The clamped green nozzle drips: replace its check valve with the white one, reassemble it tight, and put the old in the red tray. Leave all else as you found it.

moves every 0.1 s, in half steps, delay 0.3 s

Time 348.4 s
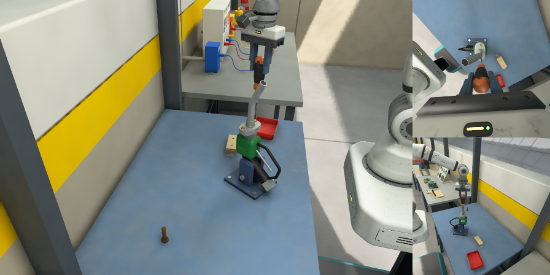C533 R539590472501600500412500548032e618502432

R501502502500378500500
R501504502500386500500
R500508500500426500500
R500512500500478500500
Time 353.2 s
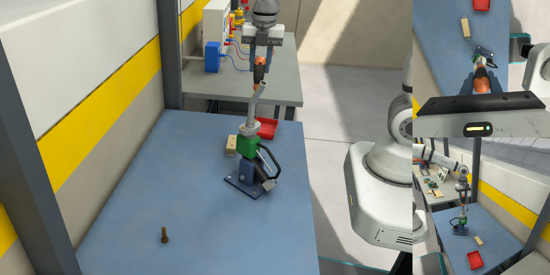C533 R539591473500600500600500499032e617502433

R501500496502378500500
R503500497502378500500
R499498498500376498500
R498498500500376498500
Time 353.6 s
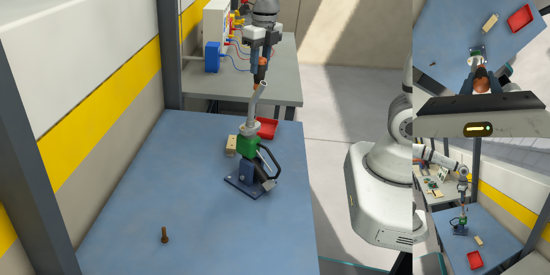C533 R539591473500600500564500577032e618502432

R500500500500378500500
R502500499500378500500
R502498499500378500500
R500500500500376500500
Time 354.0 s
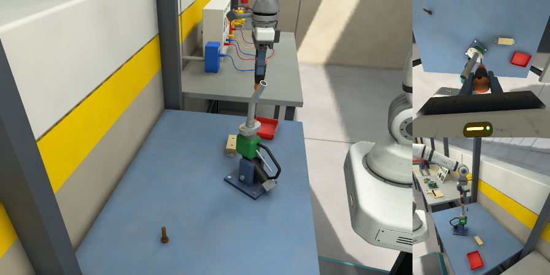C533 R538591472500600500481500598032e617502432

R502500500500376500500
R504500499502378500500
R502498499502378500500
R500498500500378500500
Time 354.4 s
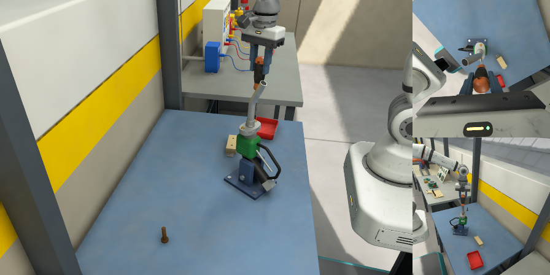C533 R539591472500600500412500548032e618502432

R501500502500378500500
R501504502500386500500
R502508500500426500500
R500512500500478500500
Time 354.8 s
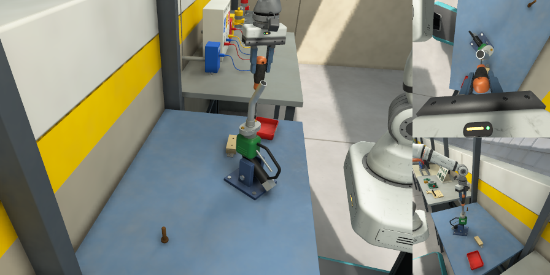C533 R539591472500600500407500464032e618502432

R498510500500542500500
R499508498500594500500
R497508497500620500500
R497508497500624500500
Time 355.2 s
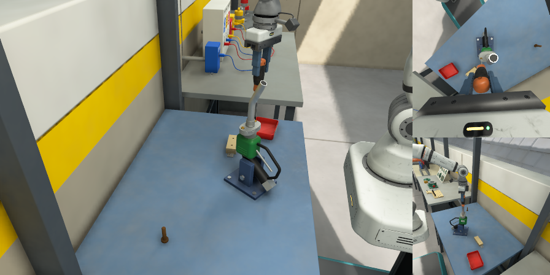C533 R539592472500600500428500431032e618502432

R499508498500624502500
R498508501498624501500
R498508501498626501500
R498508501498626501500
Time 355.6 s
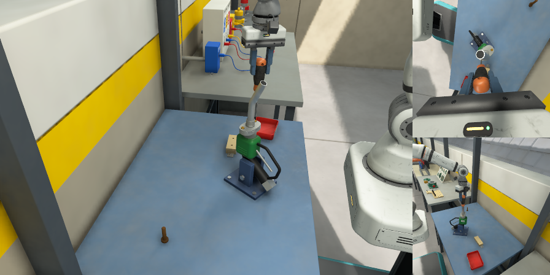C533 R539592472501600501400501506032e618502432

R498508500500624502500
R498508500500624502500
R498508500500626502500
R498508500500626502500
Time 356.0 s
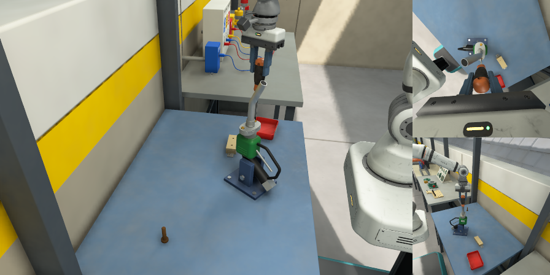C533 R539592472500600500441500581032e617502432

R498508500500624502500
R497508503498624501500
R497508503498626501500
R498508501500626502500
